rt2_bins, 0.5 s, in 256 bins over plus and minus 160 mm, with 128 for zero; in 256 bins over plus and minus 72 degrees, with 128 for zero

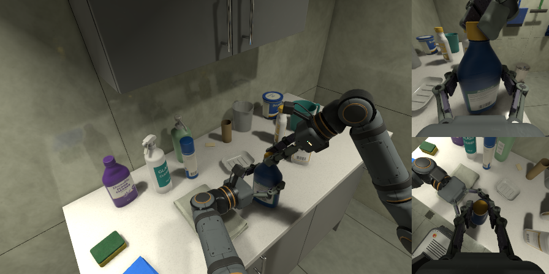R 605 -226 195, 56 37 -74, 54 -84 -1, 32. L 609 -230 107, -7 -99 -11, -100 7 0, 81. Camera 306 169 631, 68 -43 -60, -58 -81 -8

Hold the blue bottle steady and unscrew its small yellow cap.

0 128 126 127 130 124 164 255 128 128 128 128 128 128 82
